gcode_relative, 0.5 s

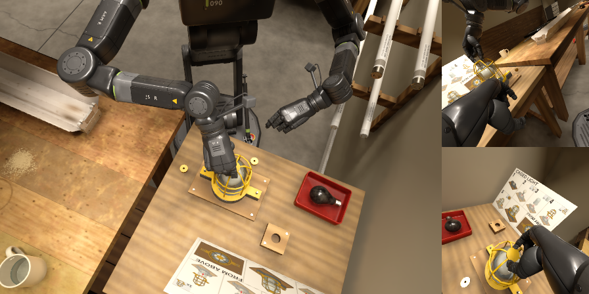R 521 -61 180, 1 29 -96, 100 -4 0, 15, tips 15 26 124, 15 66 125, 7 45 63, -10 43 56, -22 42 51. L 347 122 59, -6 -35 -94, -36 88 -31, 27, tips 15 -18 124, 16 -76 125, 6 -44 74, -10 -40 66, -22 -39 60. Base. Camera 789 -173 947, -39 10 -91, 16 99 4

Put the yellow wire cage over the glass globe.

T1 G91 G1 X0.0 Y0.0 Z0.0 A0.0 B0.0 C0.0 S27.1
T1 M100 (thumb) -1.3 -25.0 4.3
T1 M100 (index) -2.9 23.2 4.2
T1 M100 (middle) 0.0 -1.0 6.1
T1 M100 (ring) 0.3 -0.4 1.7
T1 M100 (little) -0.4 -1.0 1.0
T2 G91 G1 X0.0 Y0.0 Z0.0 A0.0 B0.0 C0.0 S27.5
